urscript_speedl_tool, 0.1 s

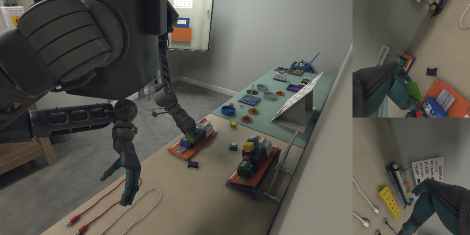R -163 473 392, -47 72 -51, 76 4 -64, 96, tips 15 -12 123, 21 106 124, 4 106 125, -13 107 122. L 74 571 786, 32 91 26, -64 1 76, 30, tips 15 -16 124, 15 -77 125, 7 -45 63, -10 -43 56. Base. Camera 687, 1 51 86, 100 -2 0

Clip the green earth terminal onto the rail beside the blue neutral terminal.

speedl(in_tool([0.000, 0.000, 0.000, 0.00, 0.00, 0.00]), a=5) # right
rq_move(0) # right
set_thumb([0.000, 0.000, 0.000]) # right
set_index([0.000, 0.000, 0.000]) # right
set_middle([0.000, 0.000, 0.000]) # right
set_ring([0.000, 0.000, 0.000]) # right
speedl(in_tool([0.090, 0.081, 0.063, -0.19, 0.01, -0.43]), a=5) # left
rq_move(216) # left
set_thumb([0.000, 0.000, 0.000]) # left
set_index([0.000, 0.000, 0.000]) # left
set_middle([0.000, 0.000, 0.000]) # left
set_ring([0.000, 0.000, 0.000]) # left
set_base([0.000, 0.000, 0.00])
